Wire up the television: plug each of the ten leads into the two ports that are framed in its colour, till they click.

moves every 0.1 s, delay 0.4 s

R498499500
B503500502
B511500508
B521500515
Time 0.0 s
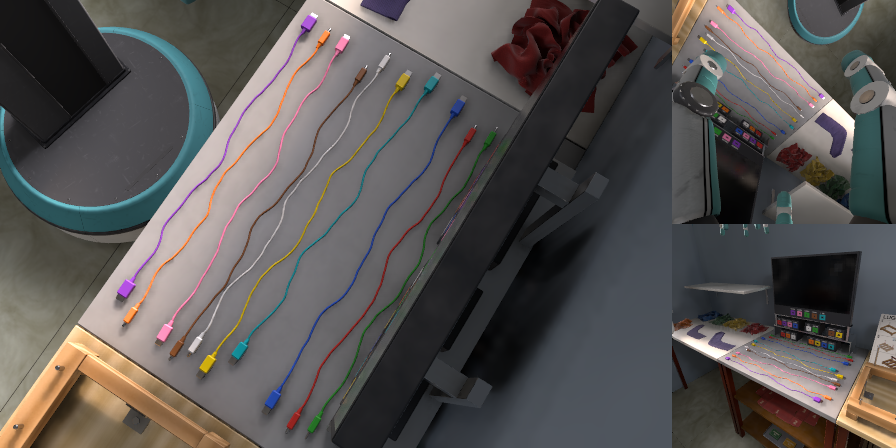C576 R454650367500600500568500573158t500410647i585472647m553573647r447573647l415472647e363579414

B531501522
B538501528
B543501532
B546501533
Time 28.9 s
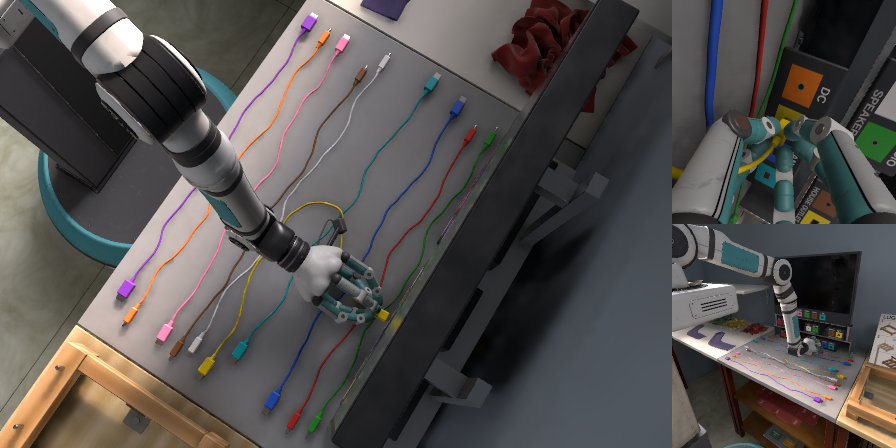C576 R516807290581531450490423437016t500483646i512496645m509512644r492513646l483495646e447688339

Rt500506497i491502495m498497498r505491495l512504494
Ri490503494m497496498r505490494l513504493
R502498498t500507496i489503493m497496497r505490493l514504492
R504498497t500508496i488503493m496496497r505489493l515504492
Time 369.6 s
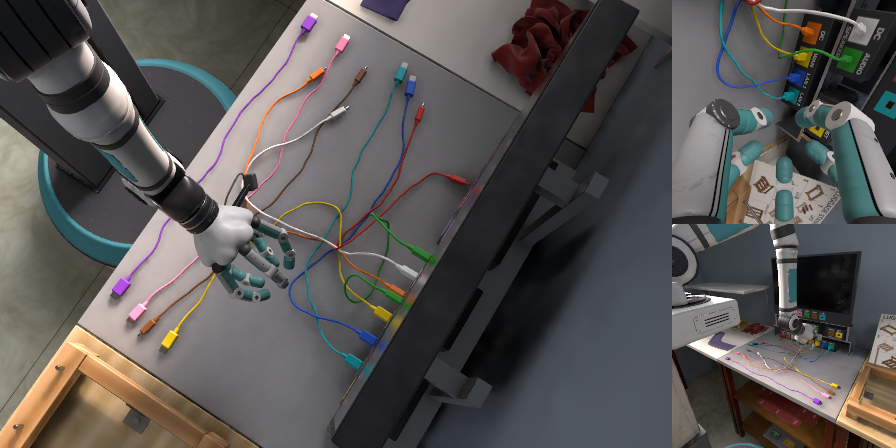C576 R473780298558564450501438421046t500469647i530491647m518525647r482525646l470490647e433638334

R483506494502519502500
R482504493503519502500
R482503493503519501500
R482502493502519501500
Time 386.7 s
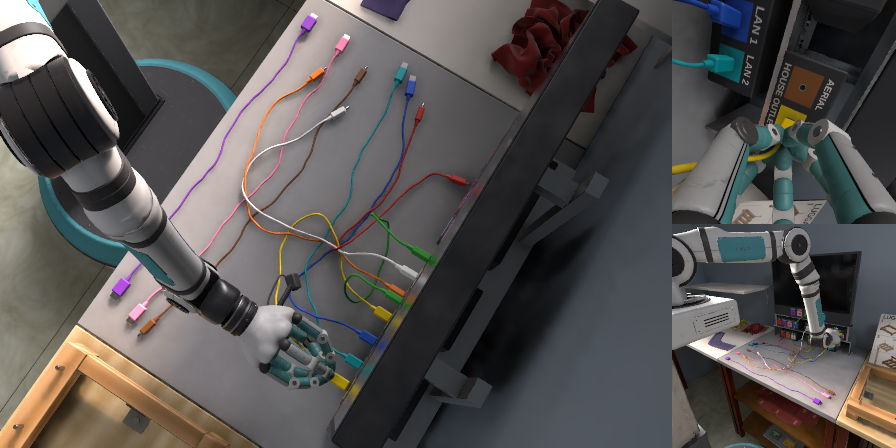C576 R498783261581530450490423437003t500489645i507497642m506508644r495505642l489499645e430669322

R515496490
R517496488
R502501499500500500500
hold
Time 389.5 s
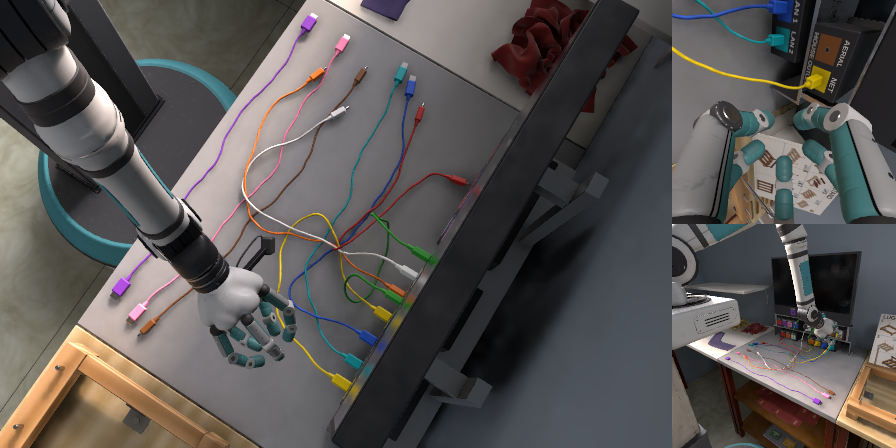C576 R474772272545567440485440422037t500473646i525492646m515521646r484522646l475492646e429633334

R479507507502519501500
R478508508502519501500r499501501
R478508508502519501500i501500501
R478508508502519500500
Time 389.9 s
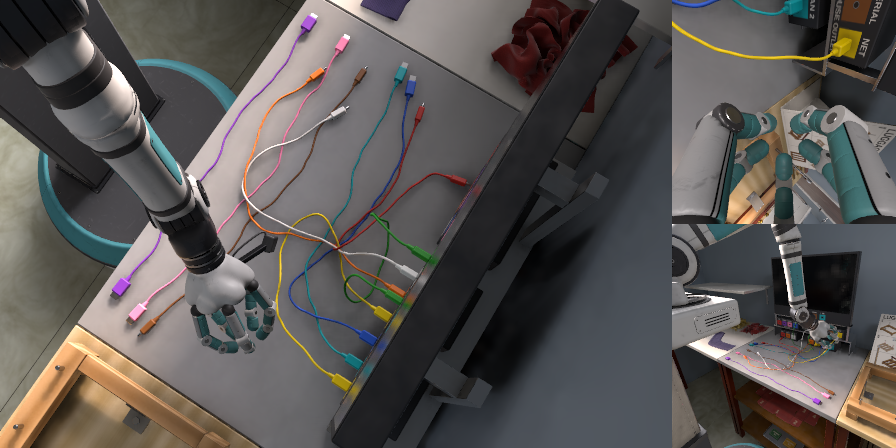C576 R464775275526569433465442426035t500474646i524492646m515520646r485521646l476492646e433633337

R479508507502518500500
R479507507503518500500
R478508507503519500500
R478509508502519500500
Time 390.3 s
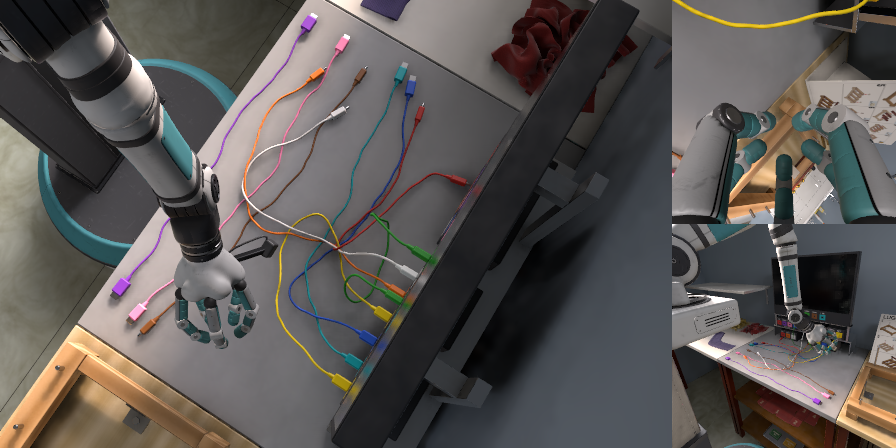C576 R455779278506572431446444437037t500473647i525492647m516521646r484522646l475492646e436635339

R478509508502518500500
R478509508503518499500
R478510508503519499500
R478510508502519499500
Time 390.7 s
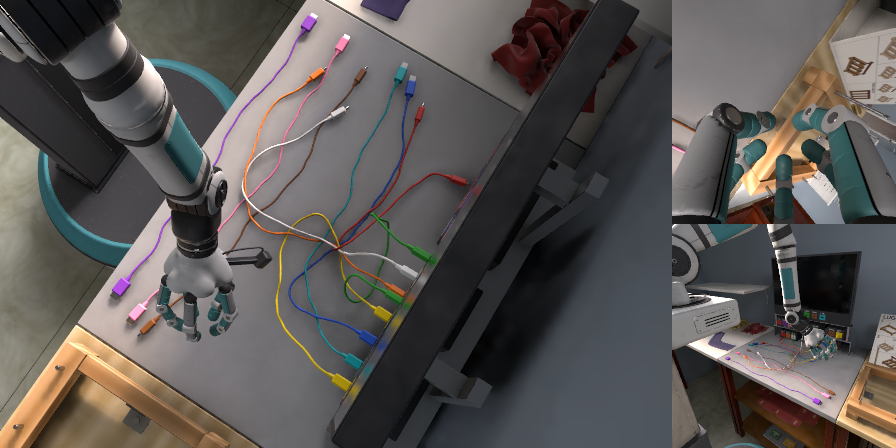C576 R445783281487574434431446452037t500473647i526492647m516521646r484522646l475492646e438637339

R478511507502518499500
R478513507502518499500
R479515507502517499500
R482516507502514499500
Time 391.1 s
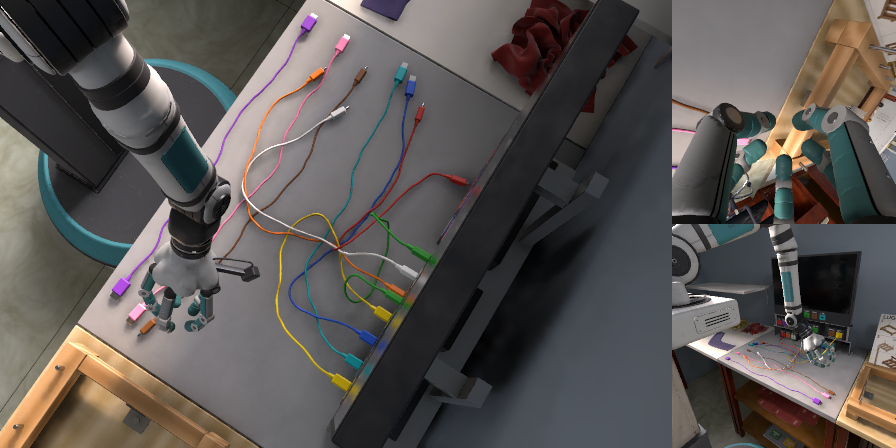C576 R435788285471577443419449471037t500473647i526492647m516521646r484522646l475492646e438640337

R487519505501510499500
R491519503500507499500
R495512502
R498503501500501500500
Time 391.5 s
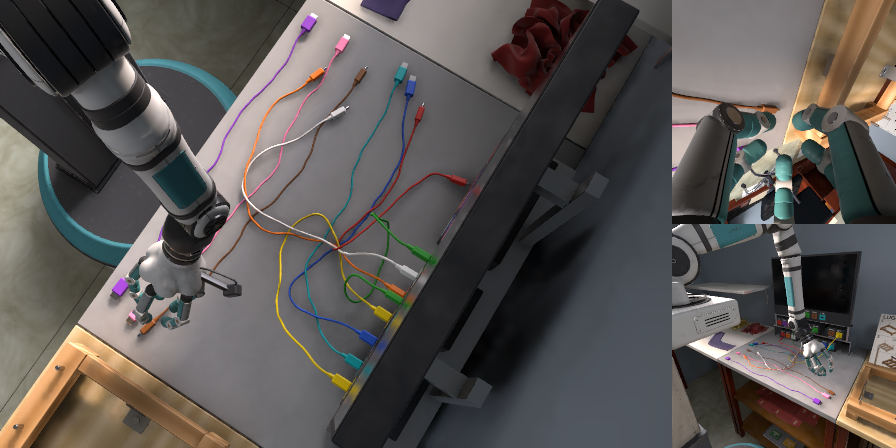C576 R426794288460579454414451491037t500473647i526492647m516521646r484522646l475492646e438645334

hold
hold
R496506496
R493514491
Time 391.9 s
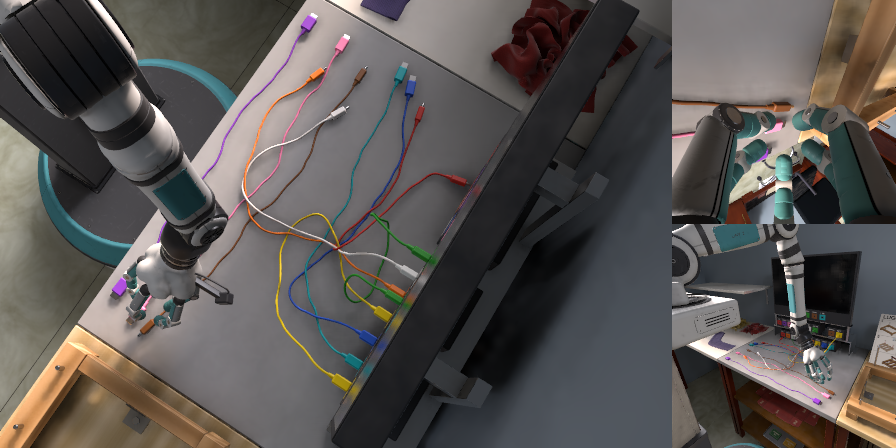C576 R424800289457579457413451496037t500473647i526492647m516521646r484522646l475492646e438650332

R491516489
R491513489500499501500
R491510491
R492508492
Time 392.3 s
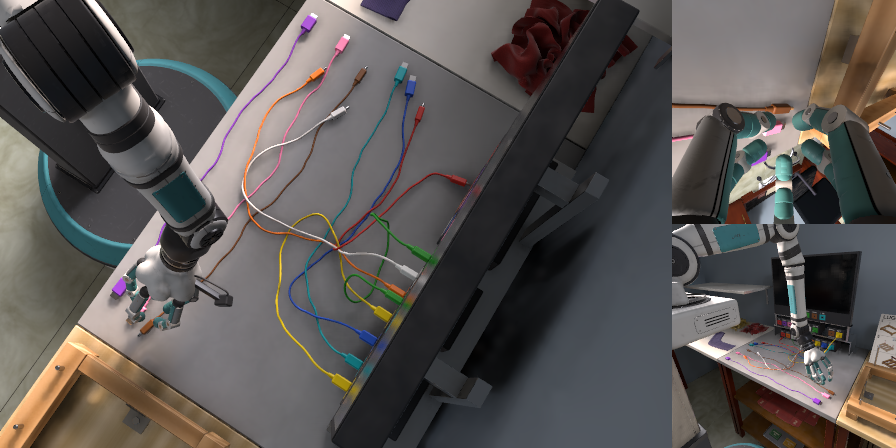C576 R423803287457579457413451496037t500473647i526492647m516521646r484522646l475492646e437653330

R493506493
R494504493t500502500i498501500m499499500r501499500l501500500
R495504497t500505500i495502500m498497500r503496500l504501500
R498504500t500505500i495502500
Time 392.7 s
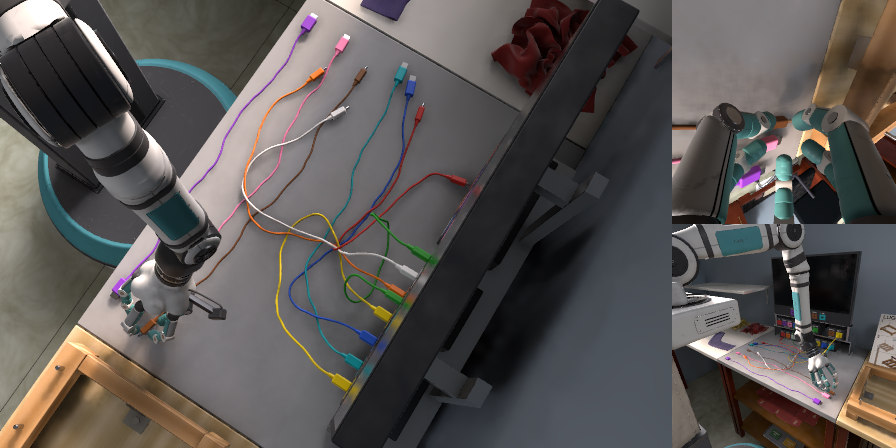C576 R419808282457579457413450495037t500473647i526492647m516521646r484522646l475492646e435659327

R500503500t500505500i494502500m497497501r503496500l504502501
R500502500t500505500i494502500m497497501r503496500l504502501
Rt500500499i494502500m497496500r503496500l499499500
Rt500498500i494502500m497495500r503496500
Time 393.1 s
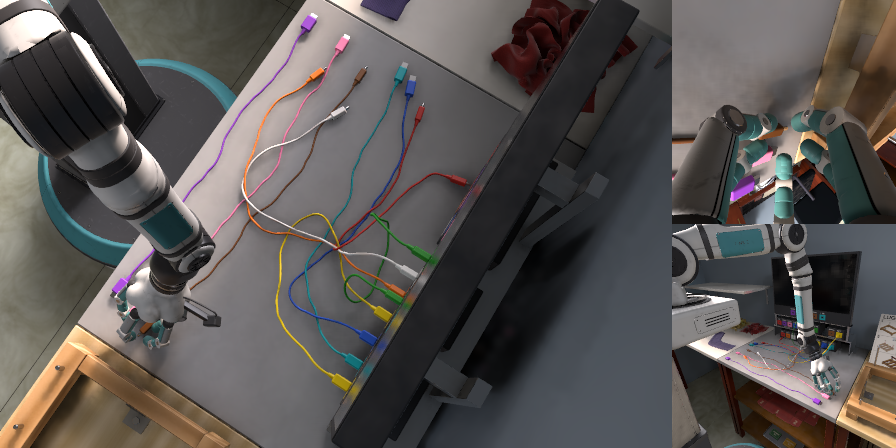C576 R418810281457579457413450495031t500477647i522493647m514519646r486519647l477492646e433661325

Rt500498500i494502499m497495499r503496500
Ri494502499m497495499r503496500
Rm496495499r503495499
Rm497496500r503495500
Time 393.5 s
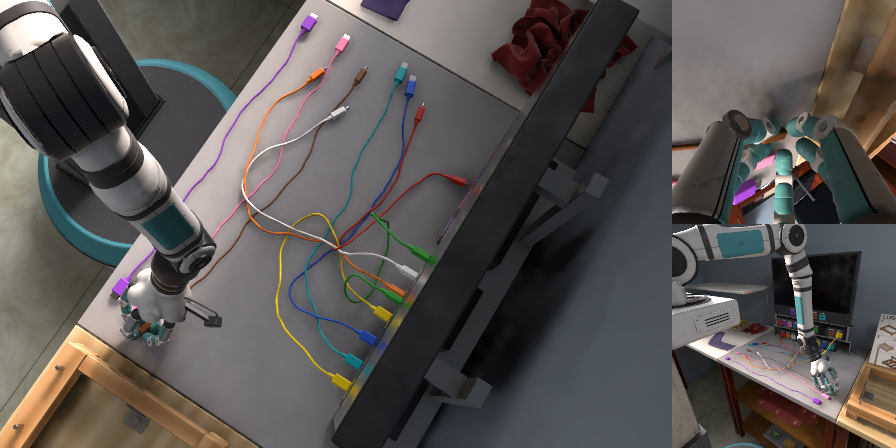C576 R418811280457579456413450495022t500480646i516495647m511515647r489515647l478494647e433662325

Rt500501500i498501499m499499499r501498499l502499500
Rt500505498i493503496m496495496r504495496l508501497
Rt500509496i487504492m493490492r508491492l513503494
Ri489504493m494491493r507492493
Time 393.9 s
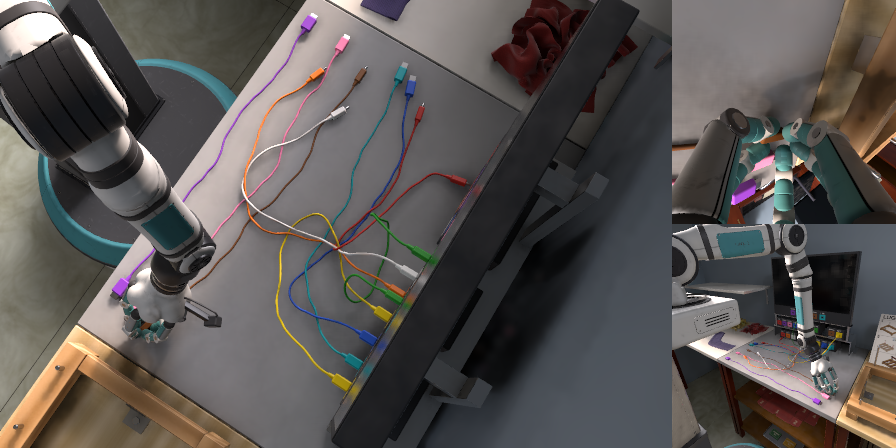C576 R418811280457579456413450495015t500480646i510497647m507511647r492510647l478494646e433662325

Rt500503499i497503498m498496498r503498498l505498498
Rt500503498i496504497m497496497r504497497l506497498
Rt500504497i495504496m497495496r505497496l507497497
Rr505497497
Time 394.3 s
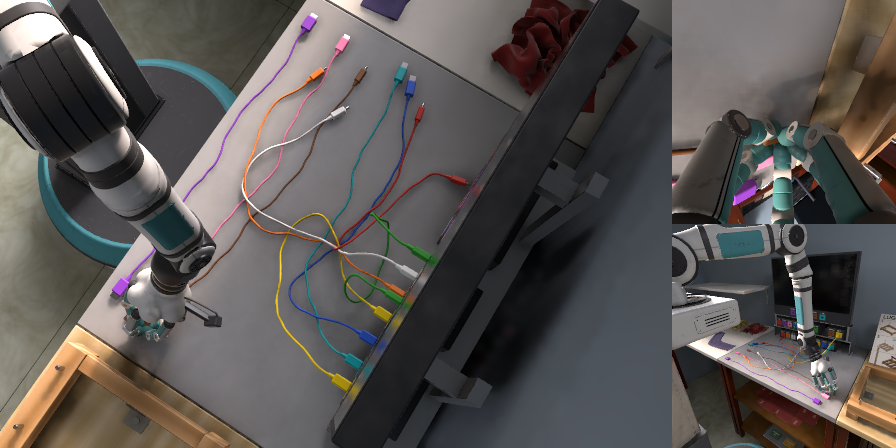C576 R418811280457579456413450495008t500483645i505496644m505508644r494506644l481497645e433662325

Rt500504498
R499499501
hold
hold
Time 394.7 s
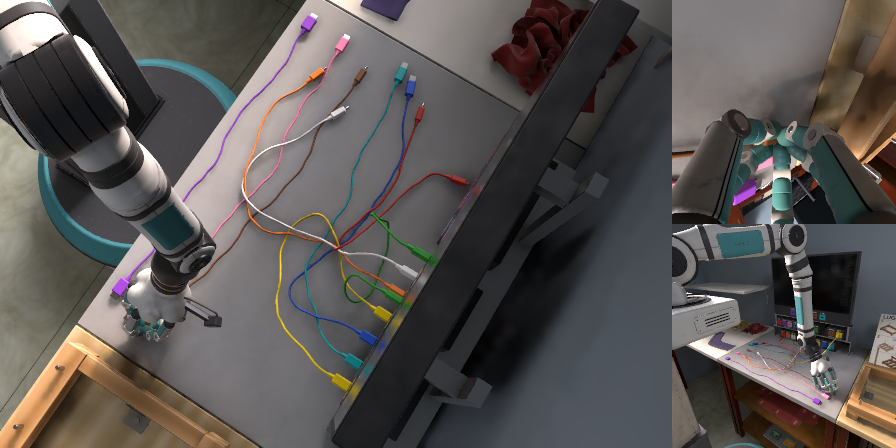C576 R418811280457579456413450495008t500482645i505496644m506508644r493505644l481496645e433662325

R499499500
hold
Rl508496497
hold
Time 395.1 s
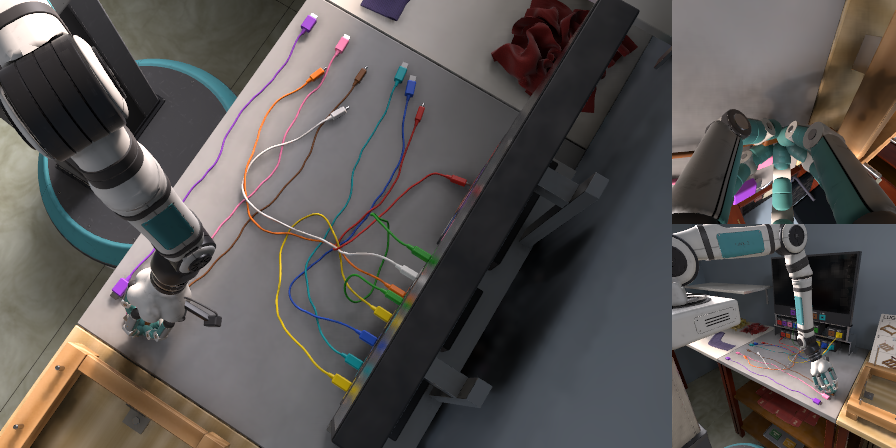C576 R418811281457579456413450495008t500482645i505496644m506508644r493505644l481496645e433662325

R500495501t500508496i491506493m494491494r508493494l512498494
R502487503t500512494i486507489m491487490r511489490l517500491
R506477504499498500500
R511469505499495501500l517499491
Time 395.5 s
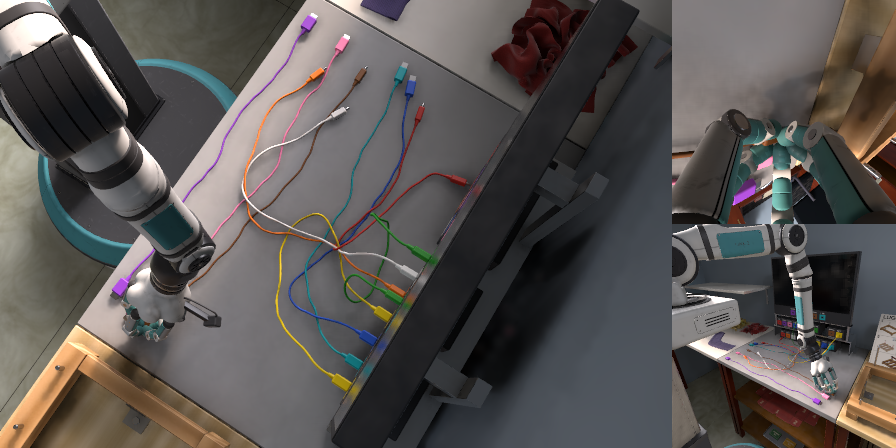C576 R418811280457579456413450495008t500482645i505496644m506508644r493505644l481496645e433662325

R517466505498491502500l517498492
R522468504497486502500r512490490
R524474503497483502500
R525481501497482502500
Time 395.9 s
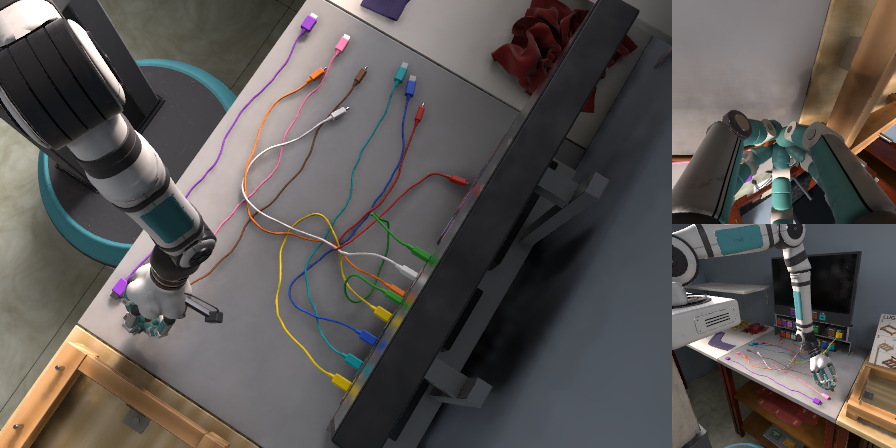C576 R420802282458578454414450493006t500483645i504495643m505507643r493504643l482497644e434653328

R524486500497482502500r511490490l516496491
R524489499496482501500
R523490499496482501500
R523489499496482501500
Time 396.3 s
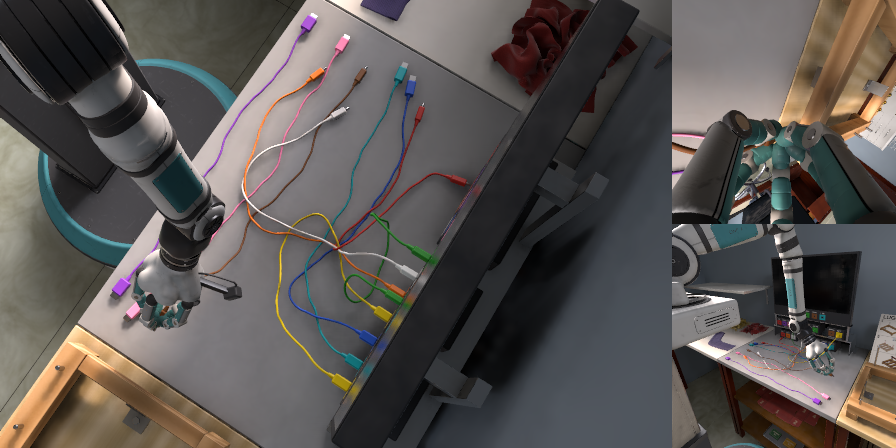C576 R431791282468575442419446475006t500483645i504495643m505506643r493504643l482497645e438644335

R523490500496481501500
R523491500496481500500t500507496i495506496m496494496r507497496l509494497
R523491500496482500500m496495496
R523490499495482499500r506497496
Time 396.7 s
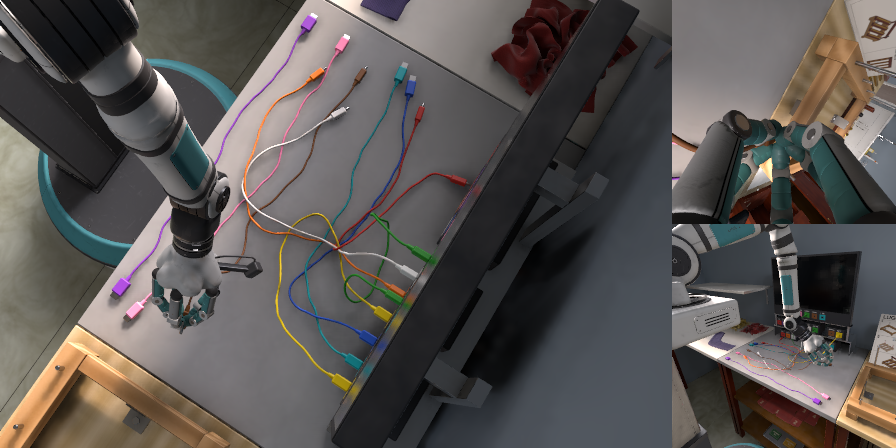C576 R442786282484571431430443457005t500483645i503495642m505506643r494503642l482497644e440641338

R522490500496481499500
R521490500496481499500t500510494i492506494m494491493r508495494l513495494
R522489499496482499500t500511493i489507491m492489491r510492492l516495492
R522488499496482498500t500513492i487508489m491487489r512490489l518496490
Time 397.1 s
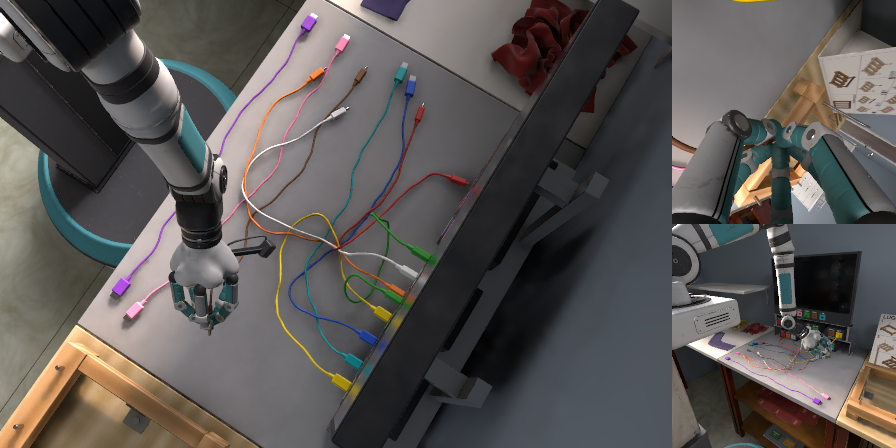C576 R454782281504566425444439444006t500482645i503495643m505507643r493503643l481496645e441640339

R522487500496481498500t500512493i488508491m492488491r511491491l517495492
R521486500496481498500t500514492i486508489m490487489r512490489l519496490
R521485499497482498500t500516490i484509486m489485486r514488487l522496488
R522486498497482497500t500518489i482510484m488483484r515486485l524497486
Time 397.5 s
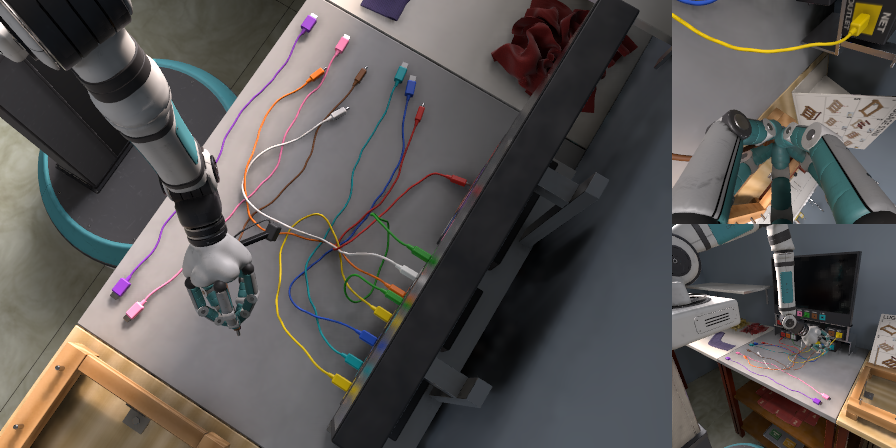C576 R464777281526561425460436434005t500483645i502495642m504506643r494503642l482496644e438638339

R523488498497481497500
R523492498497481497500i482510484
R524503496497482497500m488483485
R527520493497484497500
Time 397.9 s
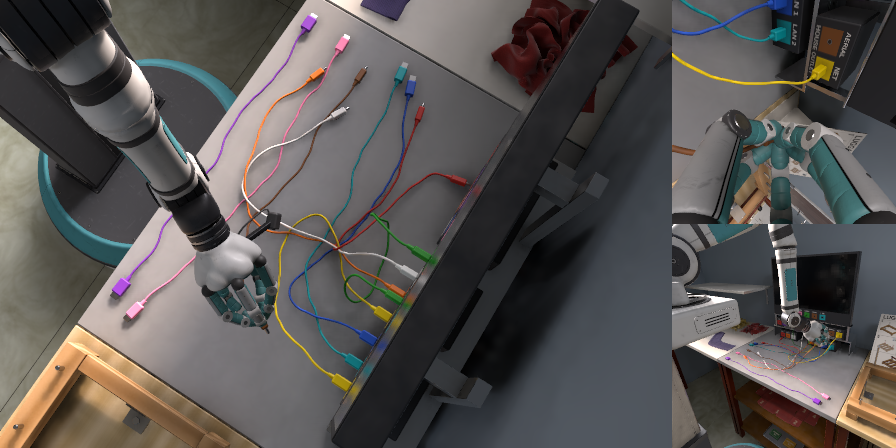C576 R475772281547557432477434429005t500483645i502495642m504506642r493502642l482496644e434636337

R528528491498487497500
R529523488499491498500
R526514487500494499500
R521509489
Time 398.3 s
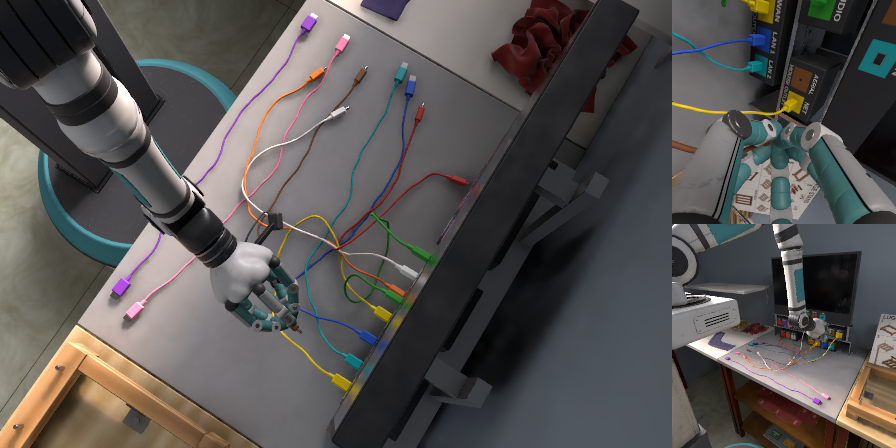C576 R487773280566552445494431428004t500483645i502495642m504505642r493502642l482496644e433642332

R512505493500499500500
R505502498t500517490i484510487m489485487r514488487l522496488
Rt500513493i489508491m493489491r511492492l517494492
hold
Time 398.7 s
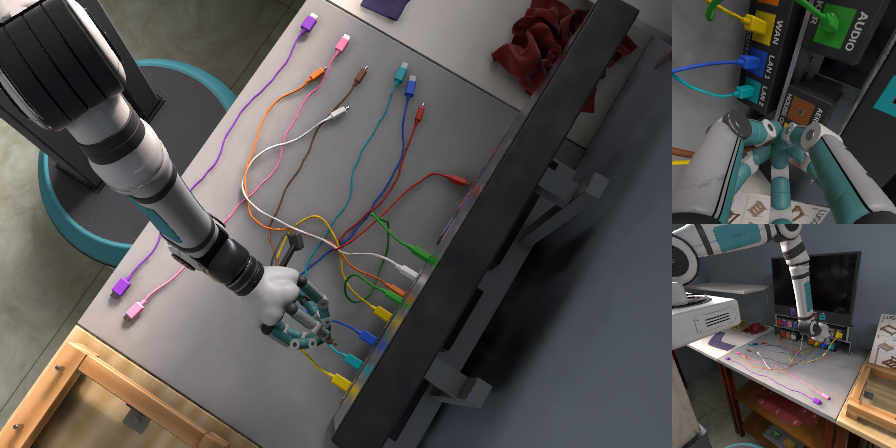C576 R499781274572550451499431428004t500483645i502495642m504505642r493502642l482496644e436652329

R499499500t500514492i489508491
Rm492489491
R501499499501499501500
R504498498502499503500
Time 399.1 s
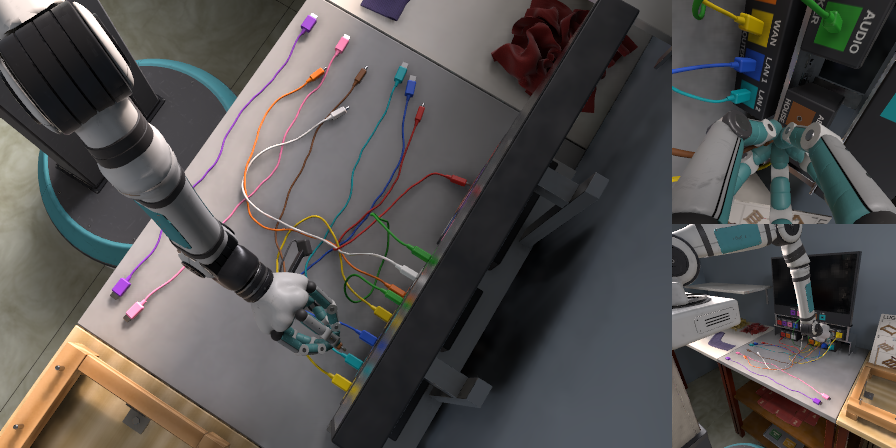C576 R500782274572550452500431428005t500483645i502495642m504506643r493502642l482496645e436654329

R507496496503498505500
R508496495503498506500
R508496495503498507500
R508497495504498506500
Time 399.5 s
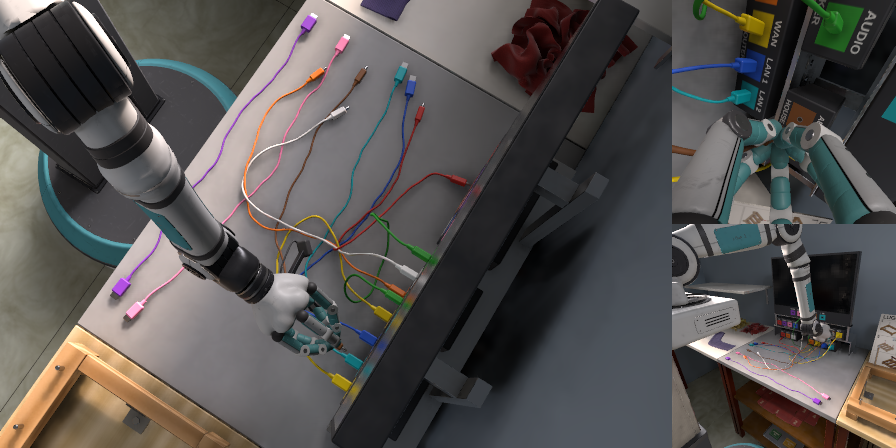C576 R501782273571552453502432427005t500483645i502495642m504506643r493502642l482496645e436653329

R508497495503498504500
R508497495501499503500
R506498496501500502500
R505498496
